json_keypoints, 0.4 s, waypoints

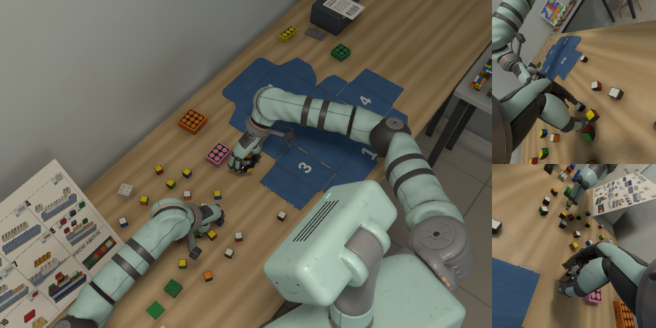R 578 -101 56, -4 -11 -99, -3 99 -11, 37, tips 12 13 105, 20 61 105, 5 64 106. L 463 67 60, 6 2 -100, -25 97 0, 19, tips 12 -18 104, 13 -61 106, 5 -37 62. Base. Camera -49 246 1185, 47 -26 -84, -49 -87 -1
{"right": {"points": [582.3, -88.0, 175.5, 578.9, -129.2, 59.4, 577.3, -72.6, 53.3], "thumb": [11.8, 13.1, 105.0], "index": [20.1, 61.3, 105.4], "middle": [5.3, 64.1, 105.8]}, "left": {"points": [455.3, 65.1, 179.7, 457.9, 85.7, 59.9, 467.4, 48.4, 59.9], "thumb": [12.3, -17.7, 104.3], "index": [12.6, -60.9, 105.6], "middle": [5.4, -36.6, 62.0]}, "base": [0.0, 0.0, 0.000]}

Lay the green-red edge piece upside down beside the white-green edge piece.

{"right": {"points": [596.4, -97.9, 149.3, 591.1, -136.4, 33.9, 591.3, -95.1, 27.7], "thumb": [11.8, 17.7, 104.7], "index": [20.1, 61.4, 105.3], "middle": [5.3, 59.6, 104.8]}, "left": {"points": [455.4, 65.2, 179.6, 457.9, 85.7, 59.9, 467.4, 48.6, 59.9], "thumb": [12.5, -17.1, 104.4], "index": [12.5, -60.8, 105.6], "middle": [5.2, -36.8, 61.7]}, "base": [0.0, -0.1, 0.000]}
